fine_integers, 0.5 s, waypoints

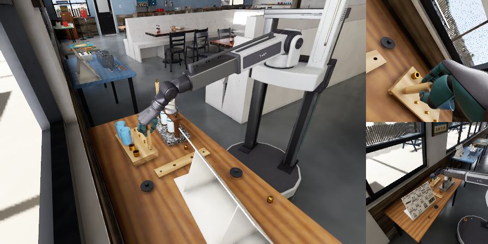R 824 -279 145, -4 -26 -96, 99 -16 1, 18, tips 15 30 121, 24 63 123, 6 64 122, -8 29 65, -17 31 57. Base. Camera 1251 397 683, -60 -60 -53, -69 72 -4
82397,-27929,14528,22511,19049,-2987,1808,1499,3019,12109,2403,6292,12287,589,6361,12222,-814,2918,6468,-1701,3113,5708,0,0,0

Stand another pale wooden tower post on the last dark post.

75829,-27240,22767,20269,21205,-2734,318,1688,3975,11905,2304,5741,12186,590,5961,12122,-867,2963,6273,-1624,3109,5810,-24,6,0
